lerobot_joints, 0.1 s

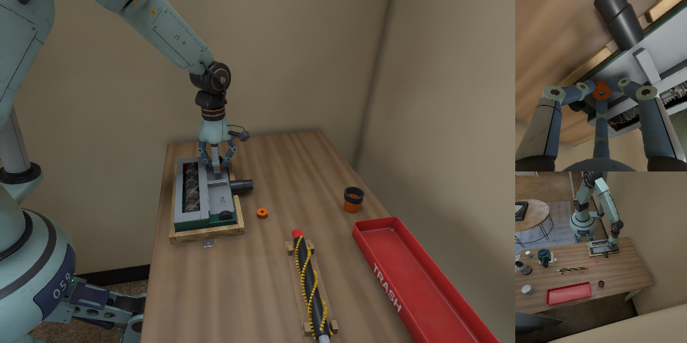R joints -36 24 105 -10 42 -168, 369 277 56, -1 -1 -100, -86 -50 1, 22, tips 0 -19 146, 18 9 146, -16 10 146. Torso joints 146. Base. Camera 455 -423 517, 3 82 -57, 100 -4 -1
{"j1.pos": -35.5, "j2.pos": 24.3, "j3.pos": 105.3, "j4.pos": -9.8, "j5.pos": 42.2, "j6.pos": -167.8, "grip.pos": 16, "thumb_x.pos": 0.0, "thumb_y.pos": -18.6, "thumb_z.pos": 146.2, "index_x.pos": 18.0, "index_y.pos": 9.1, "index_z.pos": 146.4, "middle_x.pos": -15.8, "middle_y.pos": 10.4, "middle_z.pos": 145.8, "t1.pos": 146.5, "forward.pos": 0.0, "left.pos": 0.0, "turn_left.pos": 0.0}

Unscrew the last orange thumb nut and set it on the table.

{"j1.pos": -35.6, "j2.pos": 24.1, "j3.pos": 105.2, "j4.pos": -9.7, "j5.pos": 42.5, "j6.pos": -166.8, "grip.pos": 20, "thumb_x.pos": 0.0, "thumb_y.pos": -22.5, "thumb_z.pos": 146.2, "index_x.pos": 21.6, "index_y.pos": 10.7, "index_z.pos": 146.5, "middle_x.pos": -19.3, "middle_y.pos": 12.5, "middle_z.pos": 145.9, "t1.pos": 146.5, "forward.pos": 0.0, "left.pos": 0.0, "turn_left.pos": 0.0}
